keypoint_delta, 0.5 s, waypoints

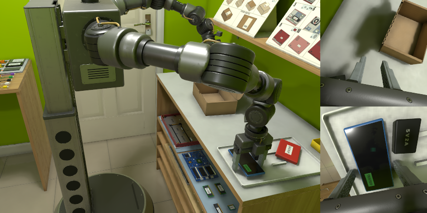R 311 611 687, 0 100 1, 97 0 22, 86. L 313 490 1364, 29 81 -51, -92 8 -39, 35. Base. Camera 633, 1 49 87, 100 -1 0

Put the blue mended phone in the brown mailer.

R499504500540499509462499491 L500500500 B500500500
